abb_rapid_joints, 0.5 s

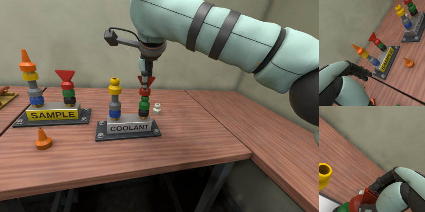R joints 144 50 -92 68 115 -103 96, 714 -127 163, 4 -5 -100, 95 -29 5, 12, tips 13 24 104, 17 48 105, 3 50 106. L joints 111 79 -33 88 135 -123 57, 598 283 203, 0 0 -100, -91 42 0, 81, tips 13 10 103, 18 -89 104, 3 -90 105. Torso joints 54. Base. Camera 316 -28 304, 83 -32 -45, -29 -95 14
T_ROB_R: MoveAbsJ [144.5,50.0,-92.1,68.3,115.3,-102.6,95.9], vmax, fine, tool0;
T_ROB_R: g_MoveTo 12.4;
T_ROB_R: Set_thumb [12.8,23.9,104.4];
T_ROB_R: Set_index [17.2,48.1,105.2];
T_ROB_R: Set_middle [3.4,49.6,105.9];
T_ROB_L: MoveAbsJ [111.2,78.7,-33.2,88.0,134.7,-123.0,56.9], vmax, fine, tool0;
T_ROB_L: g_MoveTo 80.6;
T_ROB_L: Set_thumb [12.7,10.3,103.3];
T_ROB_L: Set_index [17.8,-89.0,104.3];
T_ROB_L: Set_middle [3.4,-89.5,105.2];
Set_torso [53.7];
Set_base [0.0,0.0,0.0];

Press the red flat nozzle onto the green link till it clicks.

T_ROB_R: MoveAbsJ [143.1,52.0,-92.9,72.3,113.3,-98.5,94.1], vmax, fine, tool0;
T_ROB_R: g_MoveTo 0.0;
T_ROB_R: Set_thumb [12.5,37.4,100.5];
T_ROB_R: Set_index [16.8,40.3,102.3];
T_ROB_R: Set_middle [3.8,44.3,103.8];
T_ROB_L: MoveAbsJ [111.0,78.6,-33.2,87.9,134.6,-122.9,56.8], vmax, fine, tool0;
Set_base [-0.1,0.0,0.0];
